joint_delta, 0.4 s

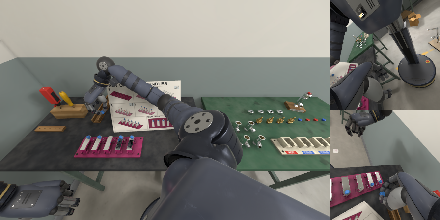R joints 52 39 -23 89 81 -97 -40, 560 -250 1075, 0 -1 -100, 33 94 -1, 9, tips 15 34 124, 24 57 125, 6 58 125, -10 41 60, -22 40 54. L joints 82 35 -88 107 118 -79 -75, 373 62 1019, 0 1 -100, 81 59 1, 31, tips 15 -24 124, 24 -69 125, 6 -70 125, -10 -40 66, -21 -39 59. Torso joints 756. Base. Head -60 45. Camera 91 -71 1470, 35 -62 -71, -87 -49 0

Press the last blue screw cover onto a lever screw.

R382481470543488563408491t500506498i499497499m500497499r500500500l501500501 L500500500501500500500501t500500500i500500500m500500500l500500500 B500500500
